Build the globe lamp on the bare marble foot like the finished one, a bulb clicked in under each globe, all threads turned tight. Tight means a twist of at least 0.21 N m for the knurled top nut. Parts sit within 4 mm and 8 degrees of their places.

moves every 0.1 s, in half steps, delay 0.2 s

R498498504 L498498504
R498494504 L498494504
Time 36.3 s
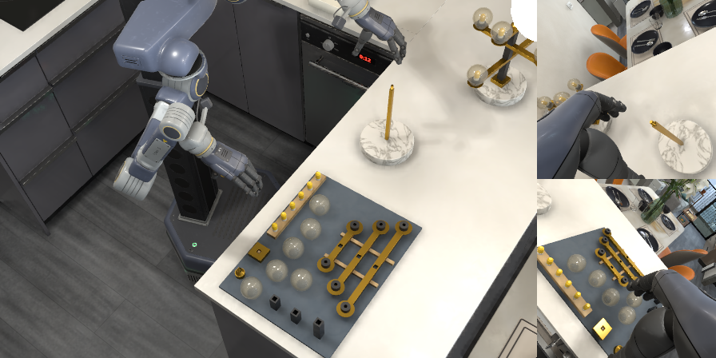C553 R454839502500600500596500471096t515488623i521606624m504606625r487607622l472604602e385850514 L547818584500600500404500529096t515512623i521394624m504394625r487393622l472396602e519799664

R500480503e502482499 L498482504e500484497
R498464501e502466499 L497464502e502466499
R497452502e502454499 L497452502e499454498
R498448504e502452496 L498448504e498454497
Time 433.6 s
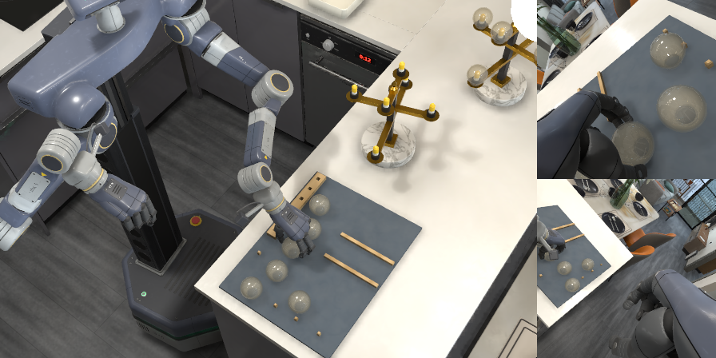C553 R407800449500600500594500465024t515520625i515574626m506544575r490540566l479540559e330805453 L486891483500600501419500559054t515489624i524420625m507420625r490459557l479459552e476840577

Lr499499499l500499499
Le504494499
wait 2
L500468503
L502436506
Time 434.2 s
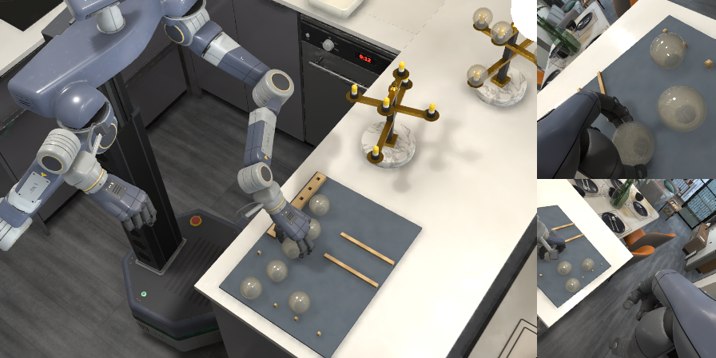C553 R407800449500600500594500465024t515520625i515574626m506544575r490540566l479540559e330805453 L486891483500600501419500559054t515489624i524420625m507420625r490458556l478458551e476839577

L509416515
L517412532e527468519
L531420554e532472538
L545432571e530482555
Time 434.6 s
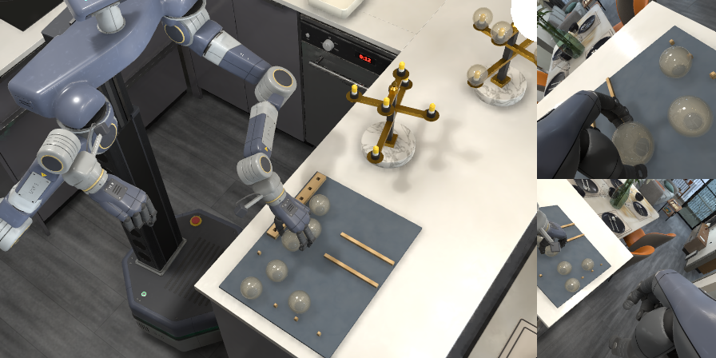C553 R407800449500600500594500465024t515520625i515574626m506544575r490540566l479540559e330805453 L487880484500600500419500558054t515489624i524420625m507420625r490458556l478458551e479836578

L550440578500498500500e528486562
L550442578e525484562
L550442578e521484560
L550442578501498502500e518482562
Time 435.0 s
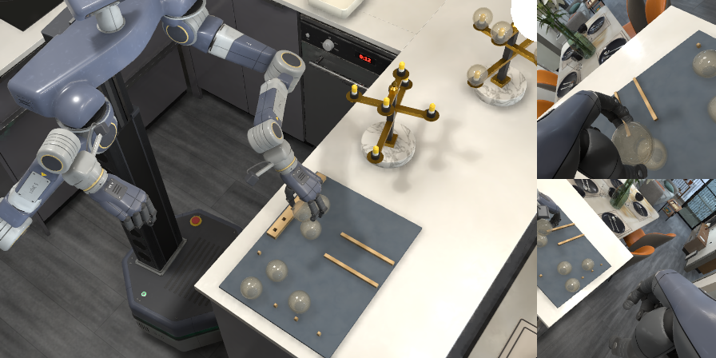C553 R407800450500600500594500465024t515520625i515574626m506544575r490540566l479540559e330805453 L496864497501600500419501558054t515489624i524420625m507420625r490458556l478458551e485832590

L550442578
L550442578
L551442579
L551444579e507476555
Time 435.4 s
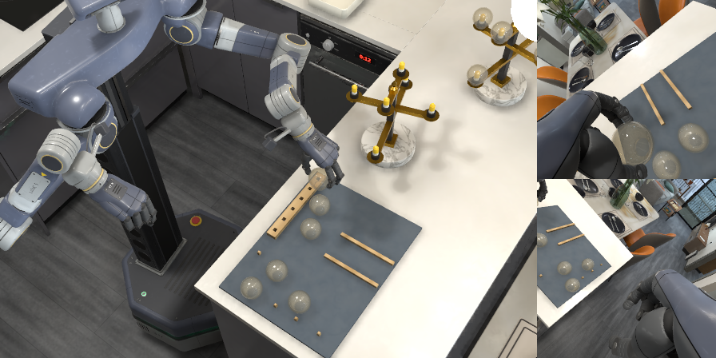C553 R407800449500600500594500465024t515520625i515574626m506544575r490540566l479540559e330805453 L508852514500600500418500557054t515489624i524420625m507420625r490458556l478458551e489828603

L550442578500498500500e506472554
L550442578e503472550
L550442578
L550442578
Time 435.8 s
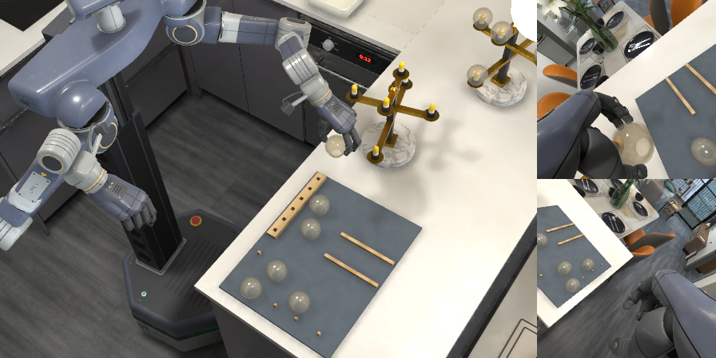C553 R407800449500600500594500465024t515520625i515574626m506544575r490540566l479540559e330805453 L519839530500600500418500557054t515489624i524420625m507420625r490458556l478458551e491823616

L550442578500498500500
L550442578
L551444579
L552448581500498500500e497466532
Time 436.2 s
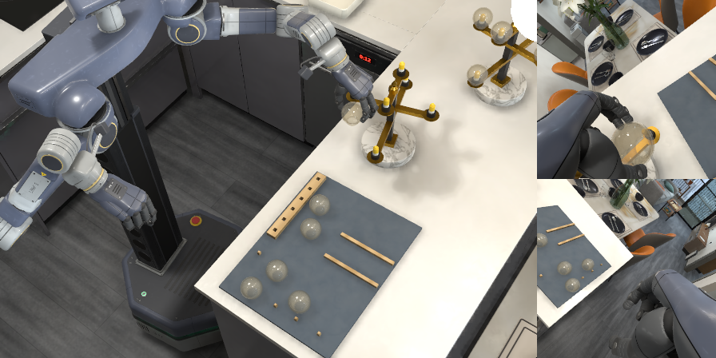C553 R407800450500600500594500465024t515520625i515574626m506544575r490540566l479540559e330805453 L531827547500600500417500556054t515489624i524420625m507420625r490458556l478458551e491818625

L553458583e496468531
L555468584502498499500e493474530
L557480587
L557486590
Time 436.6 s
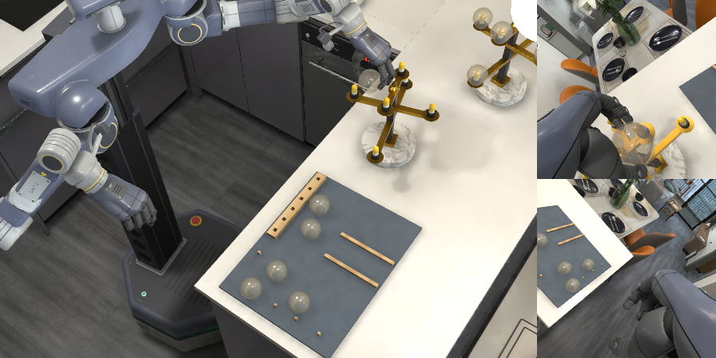C553 R407800450500600500594500465024t515520625i515574626m506544575r490540566l479540559e330805453 L543816564500600500417500555054t515489624i524420625m507420625r490458556l478458551e490812633

L558490592499498498500
L560492590
L557504587500498500500e497482512
L555516584e494484515
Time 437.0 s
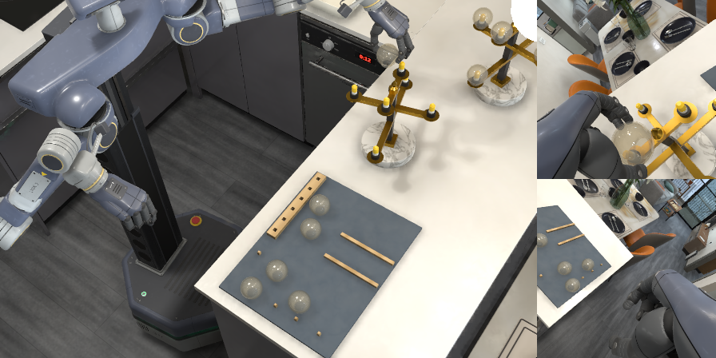C553 R407800450500600500594500465024t515520625i515574626m506544575r490540566l479540559e330805453 L556813583500600500416500554054t515489624i524420625m507420625r490458556l478458551e488809638

L547538575e496504508
L536556560e493522508
L525560542
L515548526502498499500
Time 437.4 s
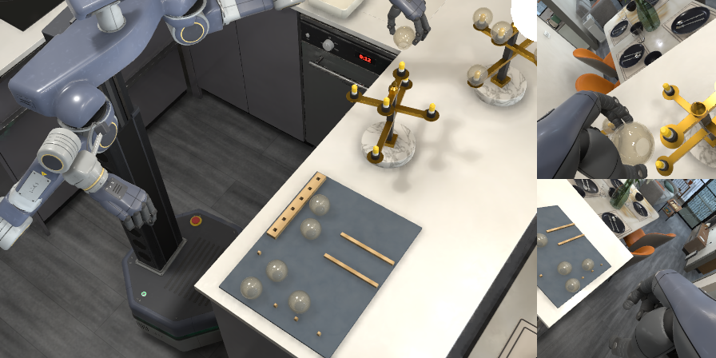C553 R407800450500600500594500465024t515520625i515574626m506544575r490540566l479540559e330805453 L568817601500600500416500554054t515489624i524420625m507420625r490458556l478458551e487807641

L506526511
L500508503
hold
hold
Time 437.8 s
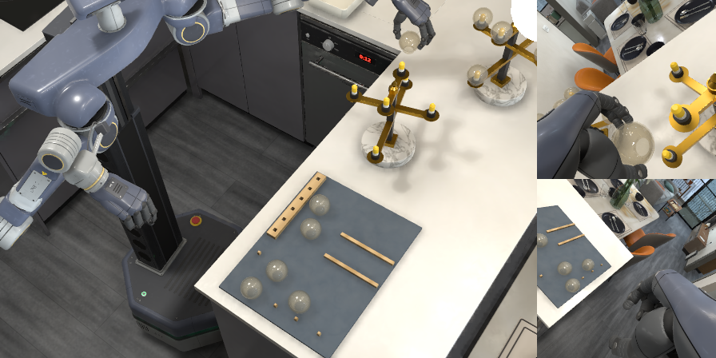C553 R407800450500600500594500465024t515520625i515574626m506544575r490540566l479540559e330805453 L573827607500600501415500553054t515489624i524420625m507420625r490458556l478458551e486811642

hold
hold
L496498498
L496496498
hold
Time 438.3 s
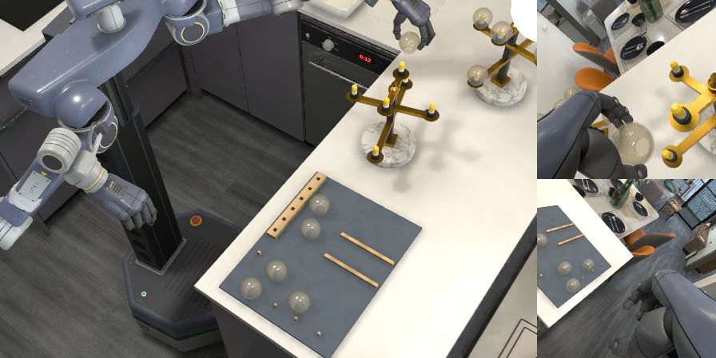C553 R407800450500600500594500465024t515520625i515574626m506544575r490540566l479540559e330805453 L573827607500600501415500553054t515489624i524420625m507420625r490458556l478458551e486811642

hold
Lt502484498i498507499m500507499r500499500
hold
L497510500
